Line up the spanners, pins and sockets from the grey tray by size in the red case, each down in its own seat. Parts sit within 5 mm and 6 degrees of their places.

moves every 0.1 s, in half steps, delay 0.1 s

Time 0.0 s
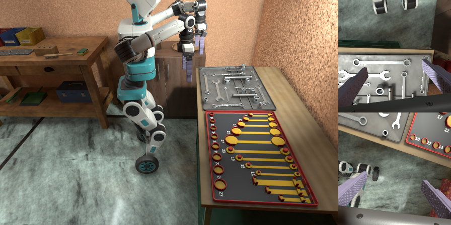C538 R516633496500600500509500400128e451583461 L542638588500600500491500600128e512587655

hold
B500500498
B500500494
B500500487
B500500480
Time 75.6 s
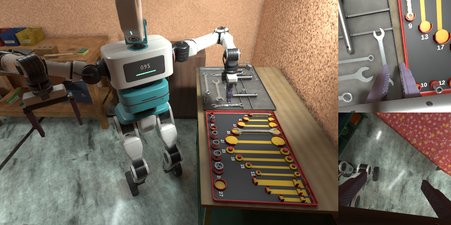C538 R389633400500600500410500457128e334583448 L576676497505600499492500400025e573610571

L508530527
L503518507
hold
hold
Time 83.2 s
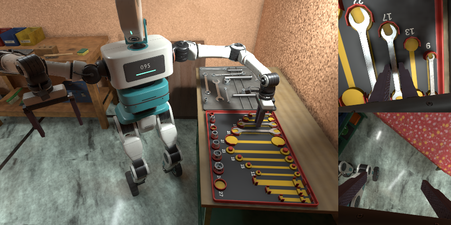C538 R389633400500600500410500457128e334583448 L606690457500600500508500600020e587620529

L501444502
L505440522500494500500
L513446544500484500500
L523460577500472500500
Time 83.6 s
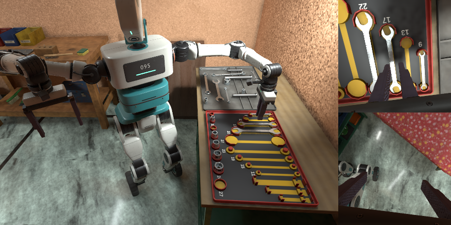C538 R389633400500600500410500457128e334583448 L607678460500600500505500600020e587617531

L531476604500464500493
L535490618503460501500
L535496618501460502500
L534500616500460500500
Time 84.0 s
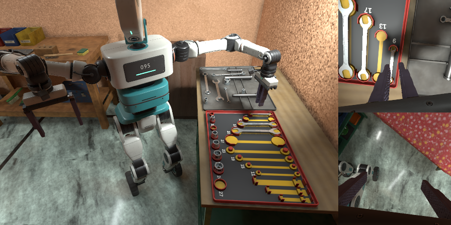C538 R389633400500600500410500457128e334583448 L613674479500600500481500598020e584614548

L535500618500460500500e466488581
L535500618502460499500e466494570
L535500618503460501500e462494563
L535500618501460502500e462490556
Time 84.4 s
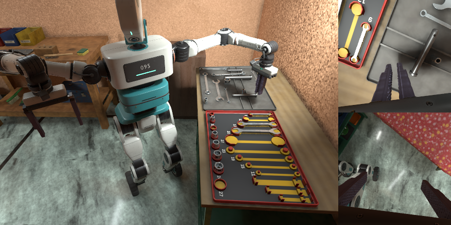C538 R389633400500600500410500457128e334583448 L620673505500600500453500588013e576611566

L535500618500460500500e465494549
L535500618502460499500
L535500618502460499500
L535500618502458499500
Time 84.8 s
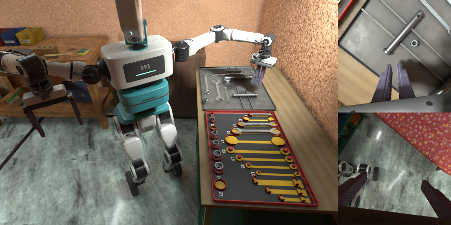C538 R389633400500600500410500457128e334583448 L628673534500600500425500567013e568609577

L535500618502458499500
L537500617500460500500e488504512
L537500617500460500500
L535504618502460499500
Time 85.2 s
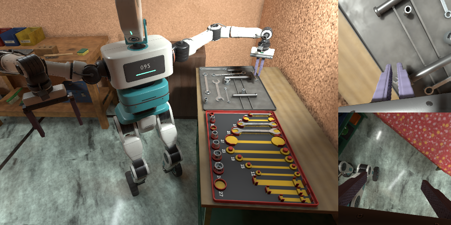C538 R389633400500600500410500457128e334583448 L636673560499600499408500540013e564608581

L534508616504460498500
L533518604502464499500
L527528586502470499500
L520532555502482499500
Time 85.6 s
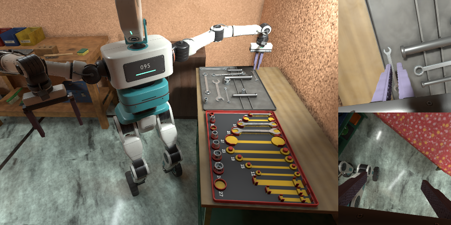C538 R389633400500600500410500457128e334583448 L642676585499600499401499512013e567609578

L512530527504492498500
L506518508
L503506501
hold
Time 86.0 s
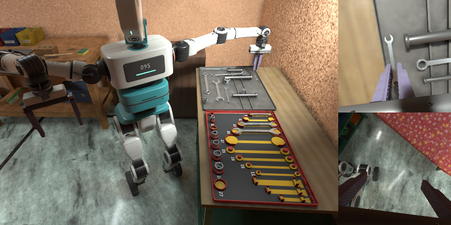C538 R389633400500600500410500457128e334583448 L644681590500600500400500506013e571611573

L502500499500500500500
hold
hold
L497502499
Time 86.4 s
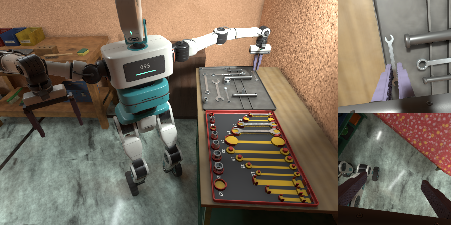C538 R389633400500600500410500457128e334583448 L644681590500600500400500506013e571611573

L494502501
L492502501
L492506501
L495514502
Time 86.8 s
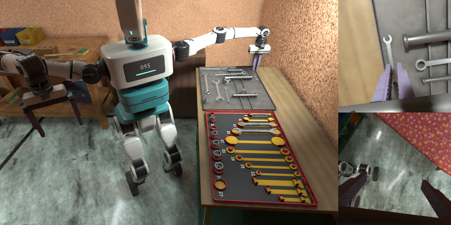C538 R389633400500600500410500457128e334583448 L643682590500600500400500506013e570611575

L496524502
L498532501
L500534500e502518499
L500530500
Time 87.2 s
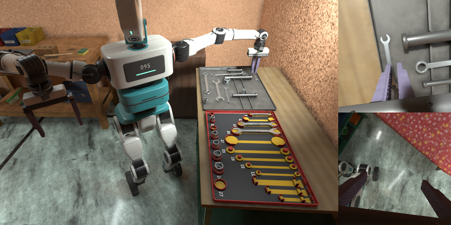C538 R389633400500600500410500457128e334583448 L642688591500600500400500506013e569612576

L500526500
L502518499
L500510500
L500504500
